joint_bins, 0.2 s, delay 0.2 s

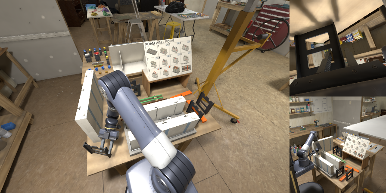R joints -22 64 89 44 73 23, 314 264 98, -70 43 -57, -53 -85 0, 40. Torso joints 475. Base. Head -20 47. Camera 16 127 821, 64 -24 -73, -35 -94 0

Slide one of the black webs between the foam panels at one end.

132 120 127 122 134 133 93 128 128 128 128 128 128
